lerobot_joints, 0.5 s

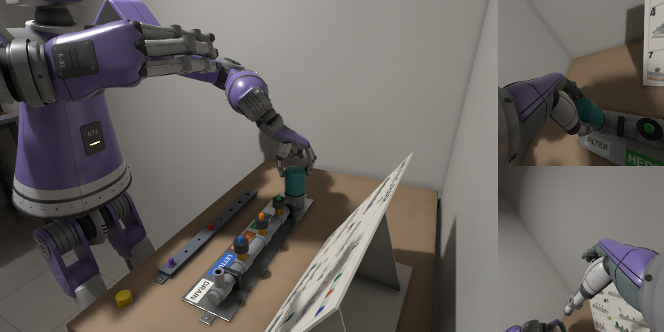R joints 37 57 -9 127 -88 35 -125, 416 -106 1316, 4 97 -24, 95 4 30, 96, tips 15 -12 123, 21 106 124, 4 106 125, -13 107 122. L joints 50 66 -59 120 29 -86 92, 419 323 969, 0 -1 -100, -77 -64 0, 54, tips 15 -12 124, 24 -81 125, 6 -81 125, -10 -40 66. Torso joints 529. Base. Camera 712 -427 1356, -46 78 -42, 87 49 -4
{"right_j1.pos": 37.5, "right_j2.pos": 57.0, "right_j3.pos": -9.4, "right_j4.pos": 127.4, "right_j5.pos": -87.9, "right_j6.pos": 35.3, "right_j7.pos": -125.0, "right_grip.pos": 100, "right_thumb_x.pos": 15.0, "right_thumb_y.pos": -12.0, "right_thumb_z.pos": 123.1, "right_index_x.pos": 21.1, "right_index_y.pos": 105.6, "right_index_z.pos": 124.2, "right_middle_x.pos": 4.0, "right_middle_y.pos": 106.3, "right_middle_z.pos": 125.3, "right_ring_x.pos": -12.5, "right_ring_y.pos": 106.7, "right_ring_z.pos": 121.6, "left_j1.pos": 49.8, "left_j2.pos": 66.2, "left_j3.pos": -58.8, "left_j4.pos": 119.9, "left_j5.pos": 29.1, "left_j6.pos": -85.5, "left_j7.pos": 92.2, "left_grip.pos": 56, "left_thumb_x.pos": 14.7, "left_thumb_y.pos": -11.9, "left_thumb_z.pos": 124.2, "left_index_x.pos": 24.1, "left_index_y.pos": -80.5, "left_index_z.pos": 125.2, "left_middle_x.pos": 6.1, "left_middle_y.pos": -81.2, "left_middle_z.pos": 125.4, "left_ring_x.pos": -9.8, "left_ring_y.pos": -40.2, "left_ring_z.pos": 65.7, "t1.pos": 528.8, "forward.pos": 0.0, "left.pos": 0.0, "turn_left.pos": 0.0}

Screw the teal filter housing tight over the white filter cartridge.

{"right_j1.pos": 37.4, "right_j2.pos": 57.0, "right_j3.pos": -9.4, "right_j4.pos": 127.4, "right_j5.pos": -87.8, "right_j6.pos": 35.3, "right_j7.pos": -125.1, "right_grip.pos": 100, "right_thumb_x.pos": 14.9, "right_thumb_y.pos": -12.0, "right_thumb_z.pos": 123.1, "right_index_x.pos": 21.1, "right_index_y.pos": 105.6, "right_index_z.pos": 124.2, "right_middle_x.pos": 3.9, "right_middle_y.pos": 106.3, "right_middle_z.pos": 125.3, "right_ring_x.pos": -12.6, "right_ring_y.pos": 106.7, "right_ring_z.pos": 121.6, "left_j1.pos": 50.7, "left_j2.pos": 60.2, "left_j3.pos": -57.4, "left_j4.pos": 117.0, "left_j5.pos": 28.7, "left_j6.pos": -98.2, "left_j7.pos": 101.9, "left_grip.pos": 37, "left_thumb_x.pos": 15.5, "left_thumb_y.pos": -22.6, "left_thumb_z.pos": 123.7, "left_index_x.pos": 23.4, "left_index_y.pos": -74.2, "left_index_z.pos": 124.9, "left_middle_x.pos": 6.1, "left_middle_y.pos": -74.5, "left_middle_z.pos": 124.1, "left_ring_x.pos": -9.8, "left_ring_y.pos": -40.2, "left_ring_z.pos": 63.7, "t1.pos": 528.8, "forward.pos": 0.0, "left.pos": 0.0, "turn_left.pos": 0.0}
